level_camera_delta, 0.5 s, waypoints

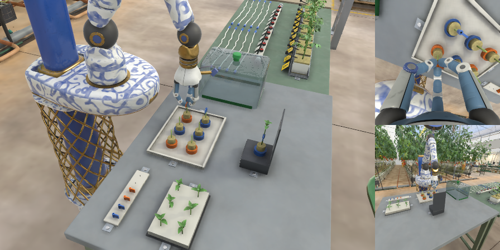R 15 631 869, 0 100 0, -35 0 -94, 3, tips 0 -9 146, 9 5 146, -8 5 146. Base. Camera 719, 2 65 76, 100 -3 0

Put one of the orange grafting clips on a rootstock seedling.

R501506500500500500497t500505497i494496496m506498497 B500500500
